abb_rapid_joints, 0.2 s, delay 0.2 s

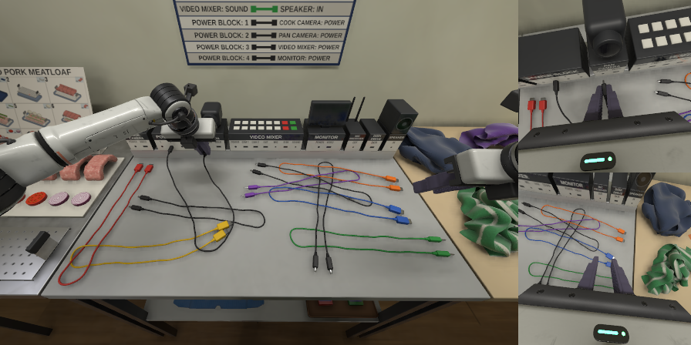R joints 24 72 -9 129 -113 90 40, 451 -360 169, 50 0 -87, -1 -100 0, 30. L joints 78 32 -79 78 -123 71 49, 672 190 84, 49 0 -87, 1 -100 1, 11. Torso joints 393. Base. Head 1 45. Camera 152 2 505, 71 1 -71, 2 -100 0
T_ROB_R: MoveAbsJ [24.4,72.4,-8.8,129.1,-112.8,90.4,39.9], vmax, fine, tool0;
T_ROB_R: g_MoveTo 30.2;
T_ROB_L: MoveAbsJ [77.5,31.9,-79.0,78.0,-122.8,71.4,48.9], vmax, fine, tool0;
T_ROB_L: g_MoveTo 10.8;
Set_torso [393.5];
Set_base [0.0,0.0,0.0];
Set_head [1.2,44.9];

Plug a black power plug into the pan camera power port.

T_ROB_R: MoveAbsJ [24.5,72.3,-8.8,129.1,-112.9,90.5,39.9], vmax, fine, tool0;
T_ROB_L: MoveAbsJ [76.9,31.0,-79.2,76.2,-123.3,70.3,48.3], vmax, fine, tool0;
T_ROB_L: g_MoveTo 0.0;
